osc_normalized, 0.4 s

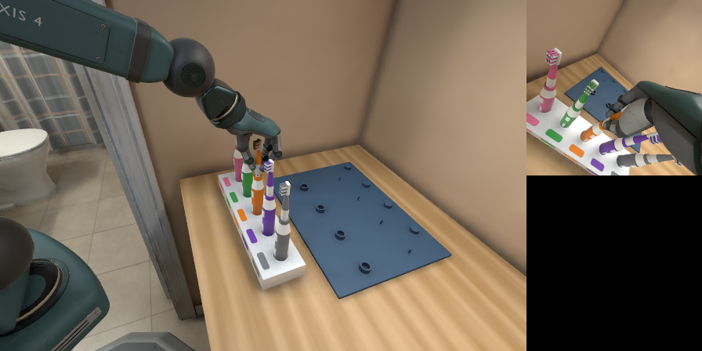R 440 -238 176, 5 4 -100, 77 -63 1, 3, tips 15 37 124, 21 56 125, 3 55 125. Base. Camera 53 -459 485, 70 38 -61, 49 -87 2

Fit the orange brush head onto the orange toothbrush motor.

[0.000, 0.000, 0.000, 0.000, 0.000, 0.000, 0.77, -0.007, -0.051, 0.008, 0.002, 0.035, 0.003, -0.001, 0.036, 0.006, 0.000, 0.000, 0.000]
